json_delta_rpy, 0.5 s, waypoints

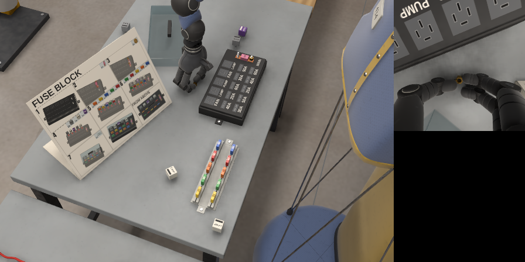R 586 -360 1, 1 0 -100, 64 77 0, 7, tips 0 -16 158, 15 15 159, -15 14 159. Base. Camera 462 737 1251, 6 -58 -81, -99 -10 0

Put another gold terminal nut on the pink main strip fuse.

{"arm": {"position": {"x": -1.0, "y": 0.0, "z": -3.5}, "rotation": {"roll": 0.0, "pitch": 0.1, "yaw": -0.1}, "grip": 0.04, "thumb": {"thumb_x": 0.0, "thumb_y": 0.7, "thumb_z": 0.4}, "index": {"index_x": 0.0, "index_y": -1.1, "index_z": 0.4}, "middle": {"middle_x": 0.0, "middle_y": -3.2, "middle_z": 0.5}}}
